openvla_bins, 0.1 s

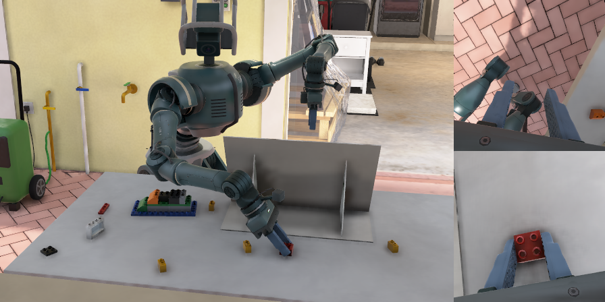R 154 250 1476, 61 78 11, -26 33 -91, 32. L 298 -94 1990, -1 94 33, -6 33 -94, 40. Base. Camera 737, 1 -94 -33

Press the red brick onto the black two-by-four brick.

128 128 128 128 128 128 0 128 128 128 128 128 128 92 128 128 128
